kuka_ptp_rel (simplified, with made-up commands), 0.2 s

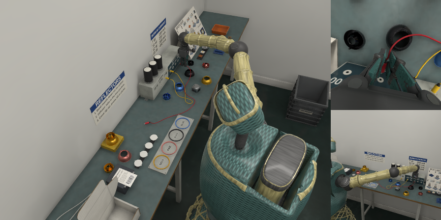R joints 120 53 34 59 -58 -75 -20, 825 -721 69, -1 0 -100, -21 98 0, 11. Torso joints 524. Base. Camera -127 686 1322, 44 -53 -72, -79 -61 -5

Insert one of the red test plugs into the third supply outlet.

PTP_REL {A1 -0.78, A2 -0.23, A3 0.03, A4 -0.68, A5 0.35, A6 0.36, A7 -0.43}
GRIP(0.4)
